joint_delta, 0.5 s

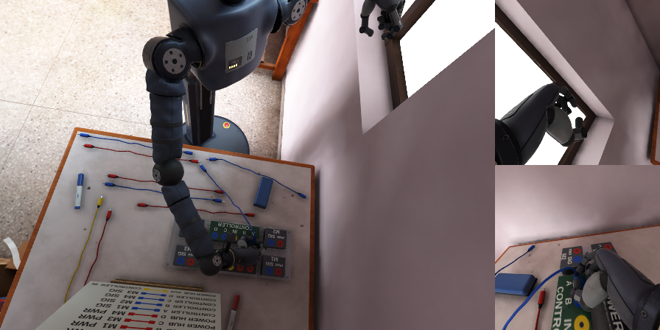R joints 37 28 -16 48 88 -75 -30, 597 -254 57, -29 63 -72, 91 42 0, 2, tips 18 35 106, 20 59 108, 6 45 63, -10 44 56, -22 42 51. L joints 12 124 44 136 93 -66 72, 386 213 587, 50 0 -87, -87 0 -50, 12, tips 17 -28 106, 17 -66 108, 6 -43 74, -10 -40 66, -21 -39 60. Torso joints 770. Base. Camera 552 -450 1044, -19 34 -92, 62 77 16

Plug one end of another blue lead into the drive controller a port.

R511492499463499501477498t502516491i502484490m500500499r500500499l501499501 L496504500498498503501501t500500500i500500500m500500500r500500500l500500501 B500500500
